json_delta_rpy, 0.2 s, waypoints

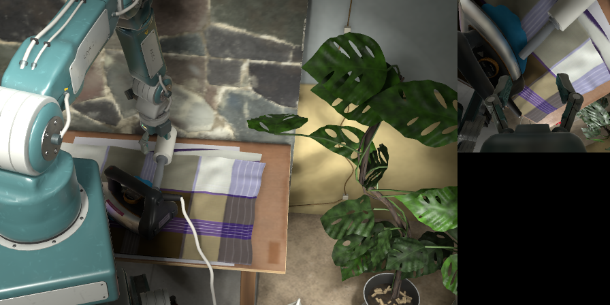R 482 -251 496, 12 0 -99, 49 -87 6, 56. Camera -831 -107 1762, 69 -17 -70, -23 -97 1

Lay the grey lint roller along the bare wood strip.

{"arm": {"position": {"x": 17.8, "y": -4.2, "z": -25.7}, "rotation": {"roll": 3.1, "pitch": -1.5, "yaw": -20.6}}}
